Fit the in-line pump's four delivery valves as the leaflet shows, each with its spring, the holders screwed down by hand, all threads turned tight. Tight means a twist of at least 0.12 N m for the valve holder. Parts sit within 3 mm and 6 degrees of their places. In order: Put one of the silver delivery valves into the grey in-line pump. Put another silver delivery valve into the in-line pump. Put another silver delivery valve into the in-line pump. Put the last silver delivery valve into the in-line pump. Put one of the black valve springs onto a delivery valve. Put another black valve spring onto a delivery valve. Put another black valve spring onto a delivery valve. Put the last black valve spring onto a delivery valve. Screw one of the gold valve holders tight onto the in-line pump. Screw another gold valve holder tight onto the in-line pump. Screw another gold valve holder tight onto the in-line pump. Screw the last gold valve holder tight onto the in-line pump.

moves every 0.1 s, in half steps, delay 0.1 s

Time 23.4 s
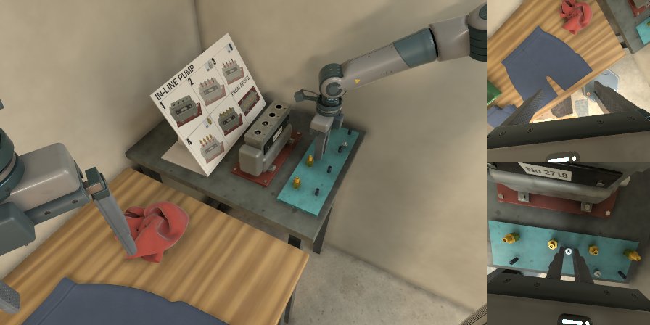C547 R550682428500600500551500586022e625577409 L442593292500600500587500550128e446525206

hold
hold
R502488499
R502472499
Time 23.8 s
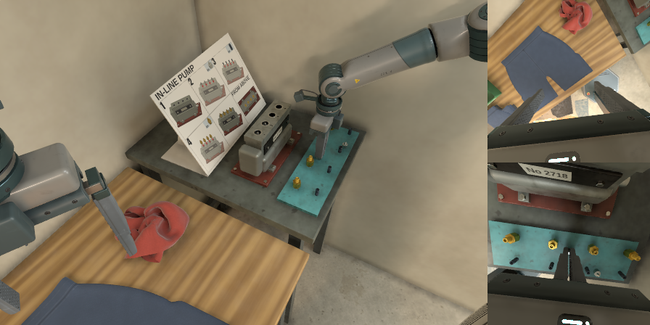C547 R550682428500600500551500586004e625577409 L442593292500600500587500550128e446525206

R497442502500502500500
R486410505500506500500
R470386513500512500500
R452374519500516500500e459440488
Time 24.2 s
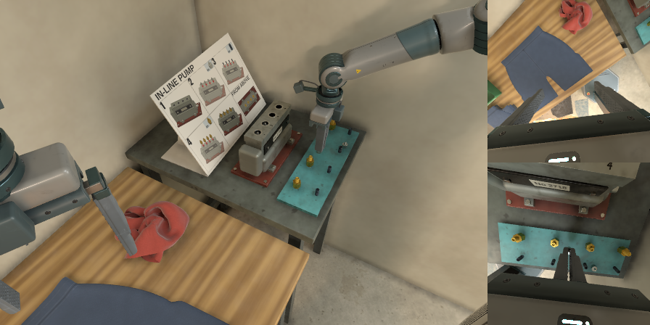C547 R548670429500600500553500585005e625571409 L442593292500600500587500550128e446525206

R434378525500520500500
R417388533500524500500
R400402537500524500500
R390418543500524500500
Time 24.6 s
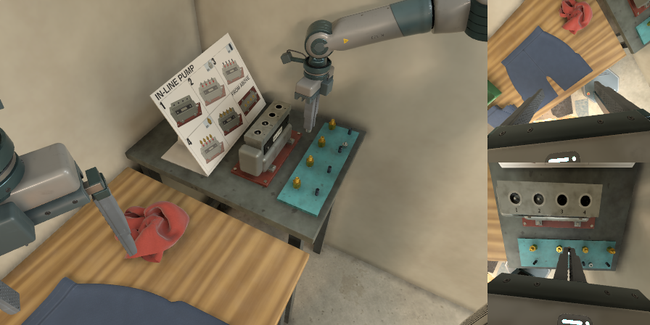C547 R538654433500600500562500579005e618564407 L442593292500600500587500550128e446525206

R388434544501524502500
R394456542501524502500
R412476533501522502500
R436496525503520500500
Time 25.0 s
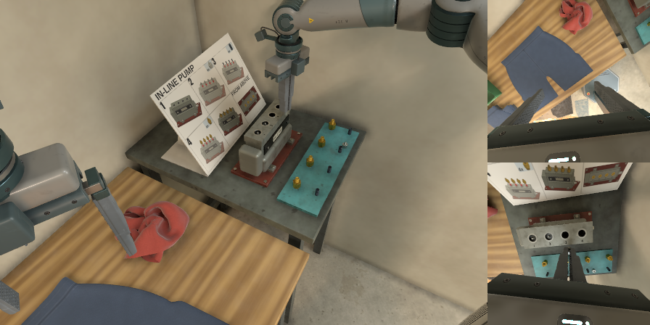C547 R520644440500600499571500570005e598564403 L442593292500600500587500550128e446525206

R461506514503514500500
R482510509
R495510504
R500508500
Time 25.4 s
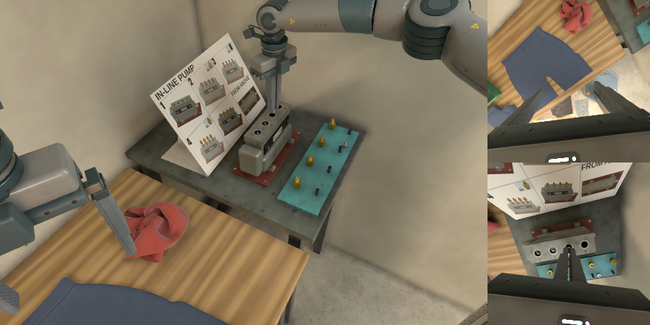C547 R513645443500600500576500564005e586568398 L442593292500600500587500550128e446525206

hold
hold
hold
hold
R504504499
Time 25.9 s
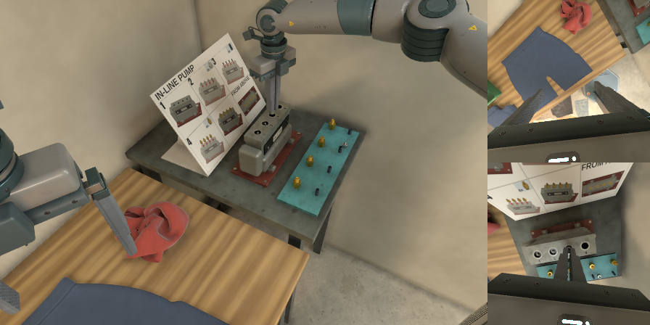C547 R513646443500600500577500564005e586569398 L442593292500600500587500550128e446525206

R504510499
R504516499
R503520498
R503520498
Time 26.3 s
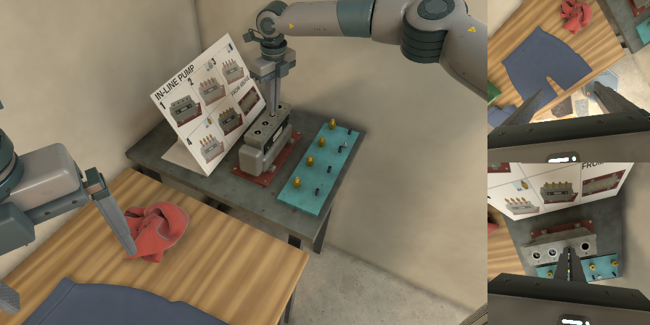C547 R513648443500600500577500564005e586570399 L442593292500600500587500550128e446525206

R503520498
R504514499
R504508499500502500514
hold
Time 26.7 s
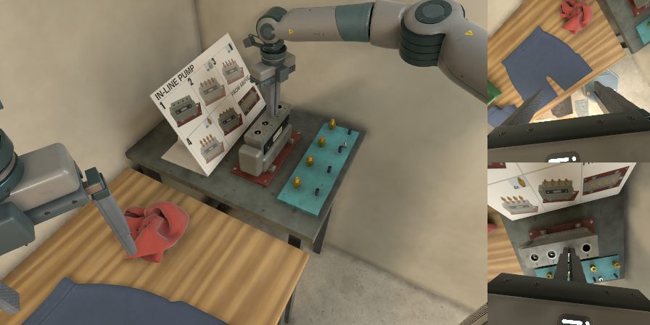C547 R513651443500600500577500564016e586571399 L442593292500600500587500550128e446525206

R503500498
hold
hold
hold
R504480499500498500500
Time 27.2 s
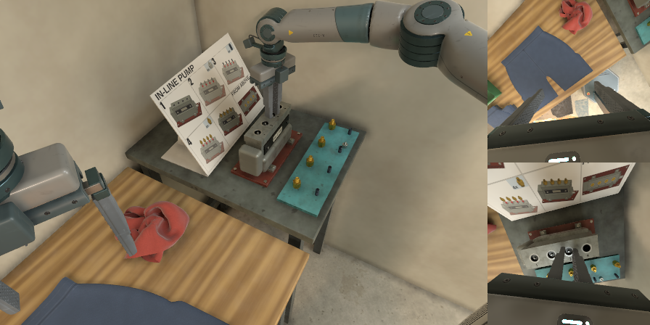C547 R513651443500600500577500564019e585572399 L442593292500600500587500550128e446525206

R509464498
R533452498500496500500
R564456495e566456521
R598476494498496501500e604456532
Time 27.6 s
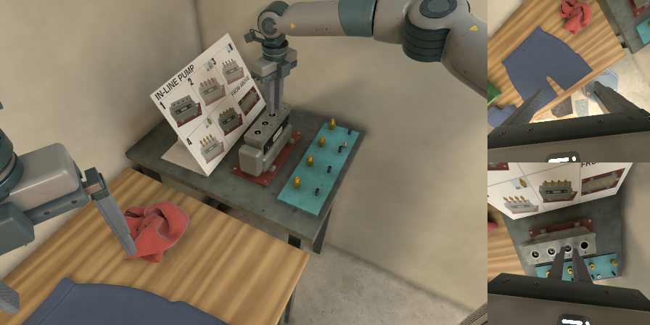C547 R516646443501600500576499565019e590567400 L442593292500600500587500550128e446525206

R624498495498496501500
R636522495498496501500
R640538493498496501500
R637552492500496500500
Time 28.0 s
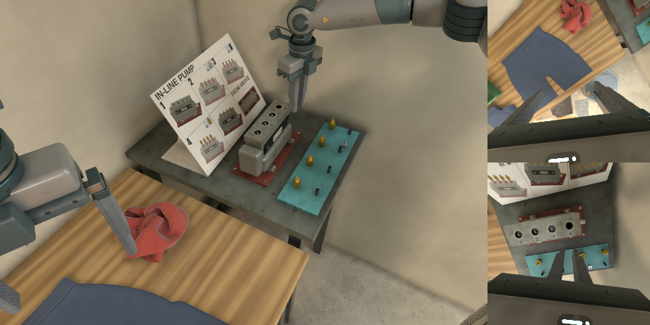C547 R533647442500600500575500566019e606562405 L443593292500600500587500550128e446525206

R634560492500496500500
R631568491499496498500
R627576492497496500500e606530508
R620584493497496500500e594534505
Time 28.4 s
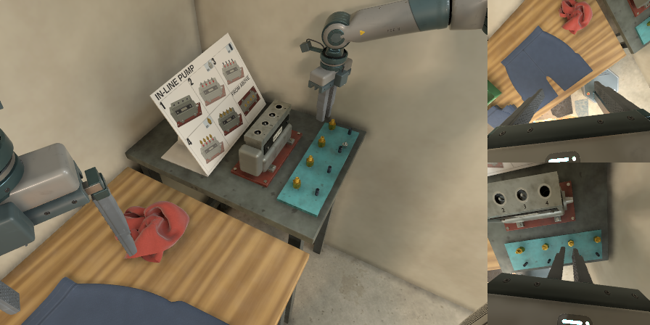C547 R557658441500600500573500568019e632565408 L442593292500600500587500550128e446525206

R610590493500496500500e584538502
R585594493500496500500e557544502
R561592494500496500500
R535576496
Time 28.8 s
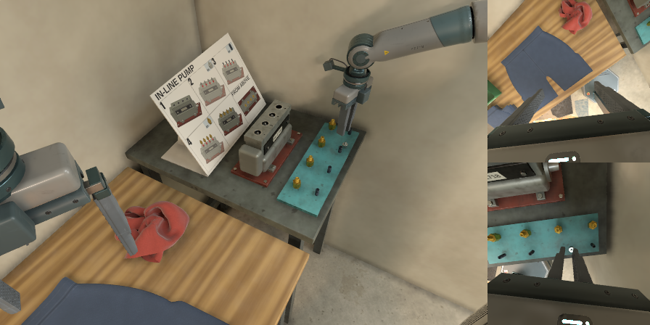C547 R570671440500600500572500570019e642570408 L443593292500600500587500550128e446525206

R516556498
R507538500
R504522499
R503514498
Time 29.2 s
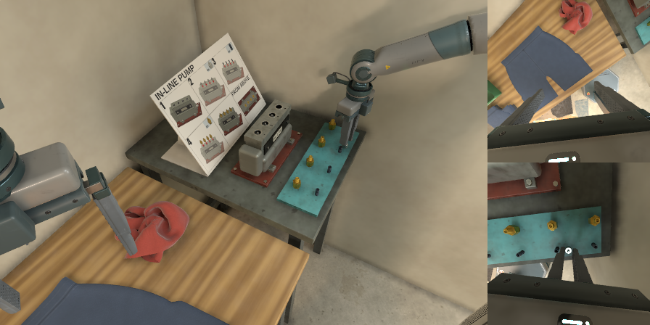C547 R573681440500600500571500570019e644576409 L442593292500600500587500550128e446525206

R502506499
hold
hold
hold
hold
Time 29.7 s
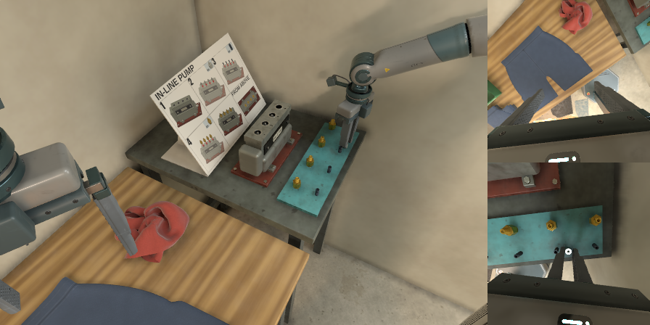C547 R573682440500600500571500570019e643576409 L442593292500600500587500550128e446525206

hold
R502498499500500500481
hold
hold
hold
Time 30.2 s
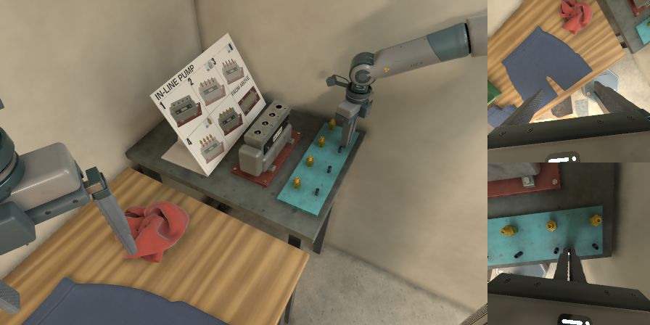C547 R573682440500600500571500570005e643576409 L442593292500600500587500550128e446525206

R502488499
R502472499
R490444500500502500500
R474414505500504500500
R450394510500506500500e460450497
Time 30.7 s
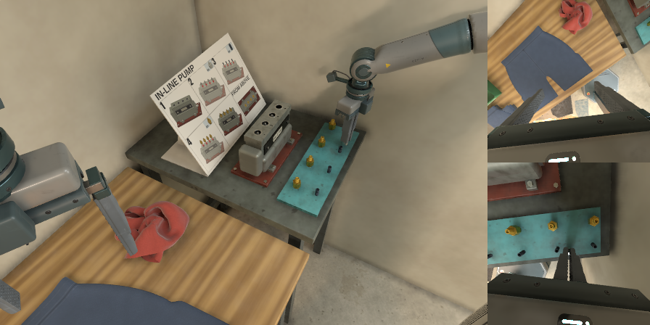C547 R572675441500600500572500570005e643573409 L443593292500600500587500550128e446525206

R428388514500508500500e436450498
R409392519500512500500e413456498
R396402521500512500500e396464495
R385414524500512500500
